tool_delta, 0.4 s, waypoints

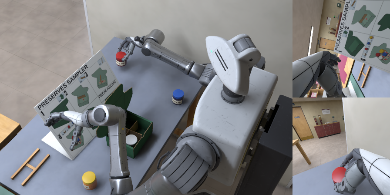R -130 1256 1388, -62 75 -25, -35 2 94, 32, tips 13 16 134, 17 81 135, 7 47 73, -10 44 65. L -323 1122 779, -55 76 -35, 70 19 -69, 104, tips 8 16 130, 25 -119 131, 6 -119 132, -11 -120 128. Base. Camera 1354, 0 76 66, 100 0 0

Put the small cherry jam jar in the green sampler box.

R532499464500500500485t501518498i502483496m500501496r499502496 L500500500t500499500i500499500 B500500500
